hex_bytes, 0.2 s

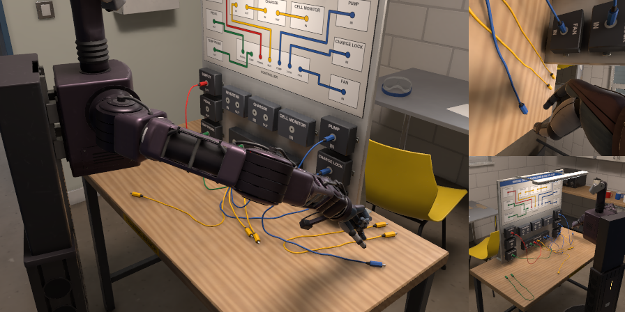R 315 679 894, 58 76 -30, 29 15 94, 15, tips 13 20 104, 13 59 105, 5 36 62, -9 34 56, -18 33 50. Base. Camera 1568, 0 45 89, 100 0 0

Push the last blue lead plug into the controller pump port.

8138CE8FA7A9813844CF3800800800800800800800800800800800800800800800800800800
